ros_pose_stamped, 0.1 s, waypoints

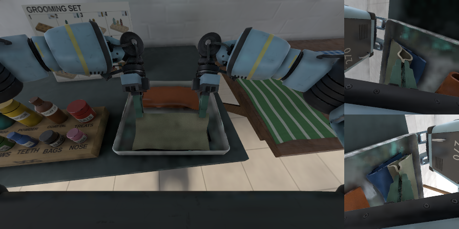R 451 -102 66, -73 10 -68, -68 0 73, 5. L 451 110 68, -72 -11 -69, 69 1 -72, 5. Base. Head 0 54. Camera 221 0 385, 58 0 -81, 0 -100 0
right_pose: {position: {x: 0.4509, y: -0.1019, z: 0.0665}, orientation: {x: 0.633, y: -0.663, z: -0.313, w: 0.249}}
right_gripper: {position: 0.0047}
left_pose: {position: {x: 0.4511, y: 0.1097, z: 0.0677}, orientation: {x: -0.631, y: -0.667, z: 0.311, w: 0.244}}
left_gripper: {position: 0.0046}
base: {forward: 0.0000, left: 0.0000, turn_left: 0.000}
head: {pan: 0.000, tilt: 0.950}

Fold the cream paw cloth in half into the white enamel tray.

right_pose: {position: {x: 0.4614, y: -0.1019, z: 0.0539}, orientation: {x: 0.623, y: -0.655, z: -0.332, w: 0.269}}
right_gripper: {position: 0.0041}
left_pose: {position: {x: 0.4616, y: 0.1097, z: 0.0550}, orientation: {x: -0.630, y: -0.666, z: 0.313, w: 0.247}}
left_gripper: {position: 0.0043}
base: {forward: -0.0004, left: 0.0001, turn_left: 0.000}
head: {pan: -0.009, tilt: 0.947}
